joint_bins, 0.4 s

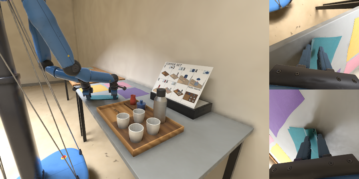R joints -15 15 61 25 -58 -147, 546 -3 826, 23 44 -87, -40 -77 -49, 22. L joints -45 -6 87 -28 -91 20, 348 98 826, 23 44 -87, 40 77 50, 22. Torso joints 807. Base. Camera 103 -987 1233, 53 80 -30, 84 -55 2

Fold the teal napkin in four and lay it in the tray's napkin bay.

130 124 138 127 122 128 59 124 128 131 129 123 130 59 128 128 128 128
